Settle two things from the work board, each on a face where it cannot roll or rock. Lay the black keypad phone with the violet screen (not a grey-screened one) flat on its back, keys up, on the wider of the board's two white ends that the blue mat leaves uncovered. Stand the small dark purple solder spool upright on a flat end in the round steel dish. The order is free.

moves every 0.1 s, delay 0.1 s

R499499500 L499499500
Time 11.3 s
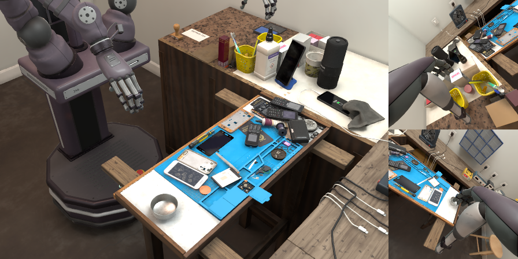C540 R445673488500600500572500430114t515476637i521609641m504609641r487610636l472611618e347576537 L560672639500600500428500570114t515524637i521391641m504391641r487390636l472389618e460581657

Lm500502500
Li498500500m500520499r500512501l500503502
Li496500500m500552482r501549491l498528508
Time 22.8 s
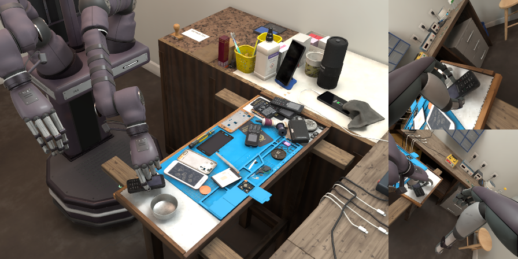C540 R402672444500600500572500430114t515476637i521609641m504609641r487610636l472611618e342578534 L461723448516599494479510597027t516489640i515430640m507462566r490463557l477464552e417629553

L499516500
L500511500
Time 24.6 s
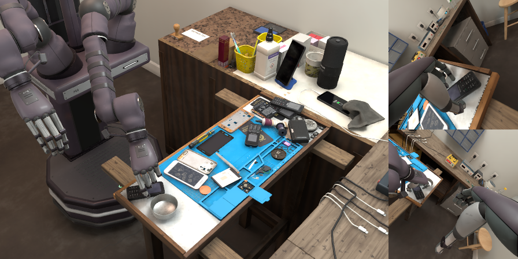C540 R402672444500600500572500430114t515476637i521609641m504609641r487610636l472611618e342578534 L461726448516599494479510597035t515496639i515425641m507465579r491468569l477468562e417633552

L527446517499487496500t500491500i500505500r500500501
L537449524499482495500t500494500i500503500
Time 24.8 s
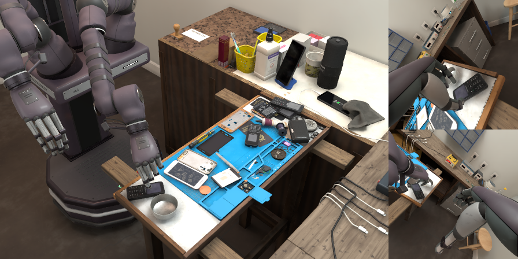C540 R402672444500600500572500430114t515476637i521609641m504609641r487610636l472611618e342578534 L463718449517598494475511596023t515488639i515433641m507465580r491468570l477468563e415629554

L548462530499479495500t500496500
L555475534499477494500t500506500
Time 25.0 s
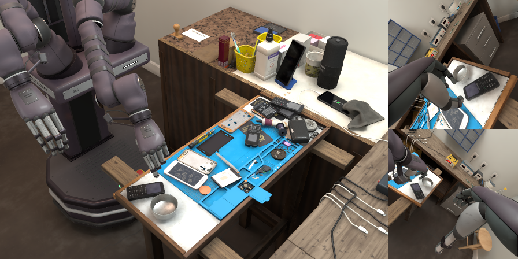C540 R402672444500600500572500430114t515476637i521609641m504609641r487610636l472611618e342578534 L469711453520598495466512593019t515484640i515434641m507465580r491468570l477468563e412625556

L560487536498476494500t500499499i500506498m500500499r500500498l500500499
L561494537499476494500t500498500i500502500m500500501r500500499l501500500
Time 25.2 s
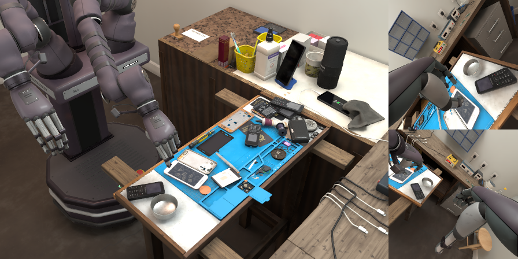C540 R402672444500600500572500430114t515476637i521609641m504609641r487610636l472611618e342578534 L478707458523597497455514588021t515487640i515435641m507465580r491468570l477468563e410624556

L562497537498476494500t500491499i500505498m500500499r500500498l500500499
L563498537499477494500t501488499i501508498m500500496r500500496l500500497
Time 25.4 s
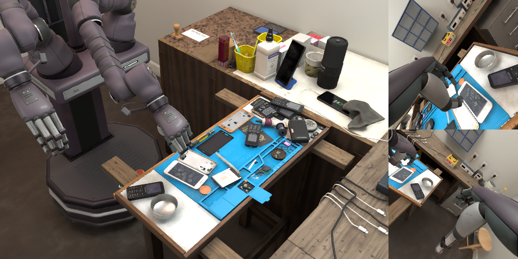C540 R402672444500600500572500430114t515476637i521609641m504609641r487610636l472611618e342578534 L488706464526596500444516581017t515483639i515438640m507465580r491468569l478468562e408626556

L563499538499477494500t500499501i500497501m500500501r500500501l500500501
L563499538499477494500m500500502l500500501
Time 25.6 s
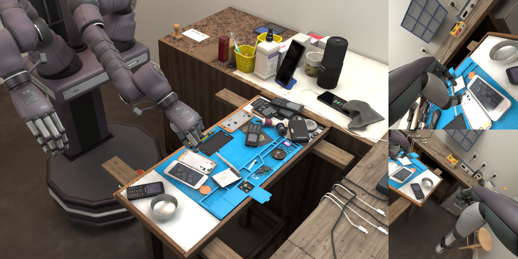C540 R402672444500600500572500430114t515476637i521609641m504609641r487610636l472611618e342578534 L498706470529596502435518574007t516476639i516443638m507465577r491468567l478468561e408629555

L563499538498477494500t499505501l500500502
L562499537498477494500
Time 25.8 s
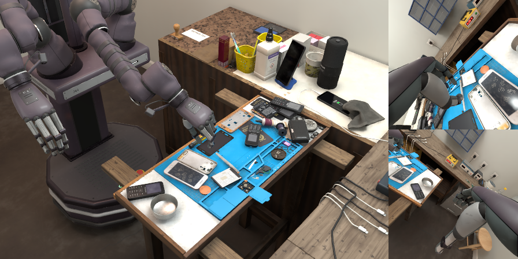C540 R402672444500600500572500430114t515476637i521609641m504609641r487610636l472611618e342578534 L508706476531595506427520565014t515480640i515436641m507465580r491468569l478468562e409633553

L562499537498477493500
L563499537499477493500
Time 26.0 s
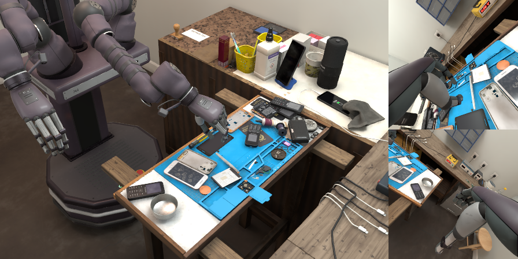C540 R402672444500600500572500430114t515476637i521609641m504609641r487610636l472611618e342578534 L518706482533594509420523555015t515481640i515436641m507465580r491468570l478468563e411637552

L563499538499477494500
L563499537499477494500
